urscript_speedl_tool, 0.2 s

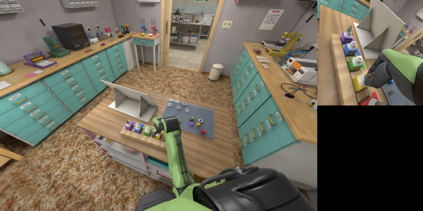R -7 585 352, 0 100 0, -42 0 91, 4, tips 15 32 125, 16 59 126, 7 44 66, -10 41 59. Base. Head -17 46. Camera 710, 0 72 70, 100 0 0

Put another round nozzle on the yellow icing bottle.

speedl(in_tool([0.004, 0.001, -0.007, 0.00, 0.00, 0.00]), a=5)
rq_move(255)
set_thumb([-0.001, -0.034, 0.006])
set_index([-0.010, 0.032, 0.010])
set_middle([0.000, 0.000, 0.000])
set_ring([0.000, 0.000, 0.000])
set_base([0.000, 0.000, 0.00])
set_head([0.00, 0.00])
